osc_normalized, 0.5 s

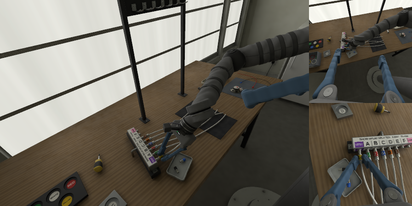R 663 69 47, 54 25 -80, 66 -72 22, 12. L 403 139 413, 47 -54 -70, -82 -55 -13, 124. Camera 562 420 584, 24 -77 -59, -97 -22 -11

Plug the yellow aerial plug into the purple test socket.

[0.048, 0.044, 0.011, 0.000, 0.000, 0.000, 1.00, 0.000, 0.000, 0.000, 0.000, 0.000, 0.000, -1.00]
